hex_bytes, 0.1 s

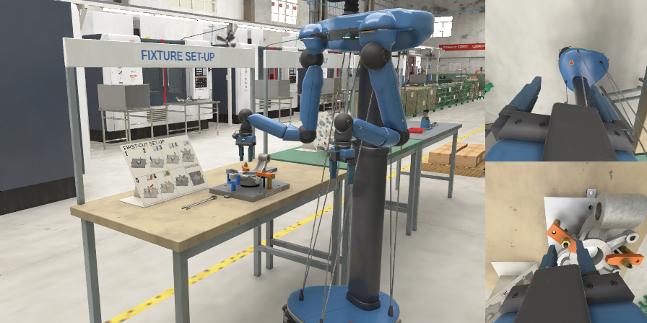R 14 440 2213, 0 100 0, 89 0 -45, 39. L 391 419 1695, 0 100 0, -44 0 90, 94. Base. Camera 1432, 0 20 98, 100 1 0

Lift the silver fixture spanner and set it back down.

7D87F77BA8277ED7F2959800800800800800800000800800800
